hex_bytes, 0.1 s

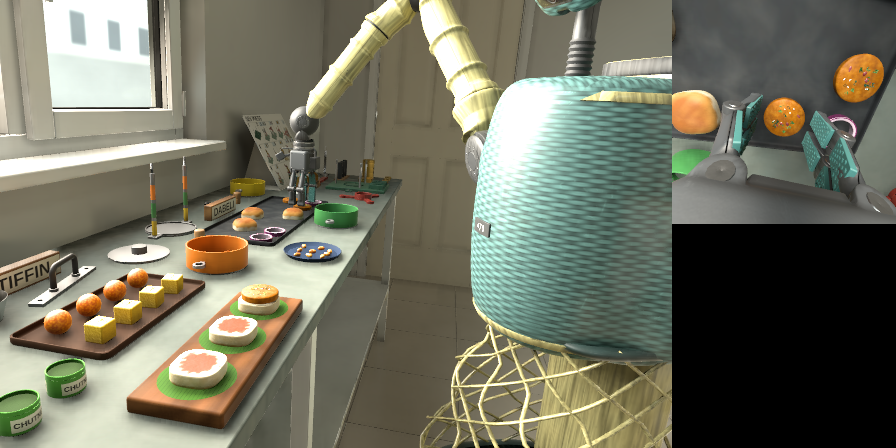R -89 293 1466, 0 100 0, 37 0 93, 65. Camera 331, 1 24 97, 100 -5 0

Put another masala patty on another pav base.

7FC8028308008008006C6
